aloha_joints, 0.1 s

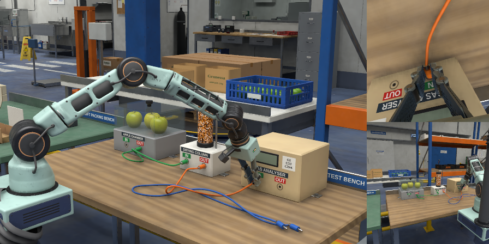R joints 24 55 -17 68 45 42 -60, 684 -344 51, 48 0 -88, 1 100 1, 14. Torso joints 287. Base. Camera -743 -1306 651, 72 65 -22, 67 -74 0
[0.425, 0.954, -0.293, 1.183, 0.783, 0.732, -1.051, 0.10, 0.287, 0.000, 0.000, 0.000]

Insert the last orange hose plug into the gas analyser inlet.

[0.428, 0.931, -0.278, 1.233, 0.823, 0.682, -1.098, 0.00, 0.286, 0.001, 0.000, 0.001]
